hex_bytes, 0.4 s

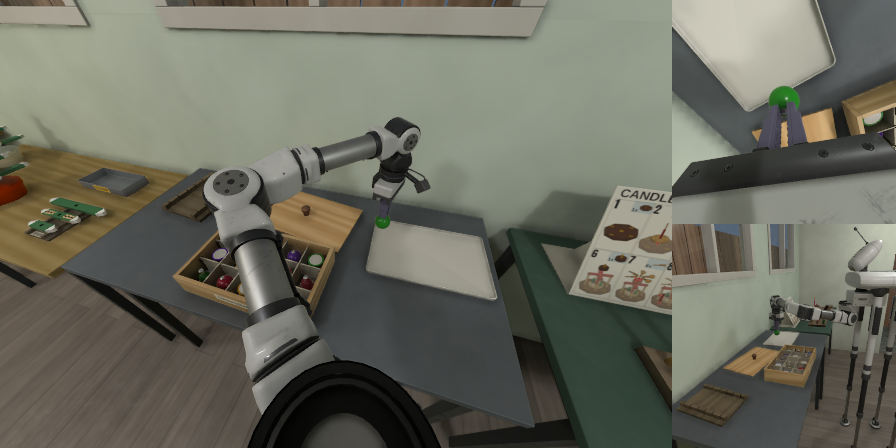R 141 431 491, -1 100 0, -54 0 -84, 9. Base. Camera 582, 0 70 72, 100 0 0

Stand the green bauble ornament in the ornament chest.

515BAC80880880A9DFED5800800800
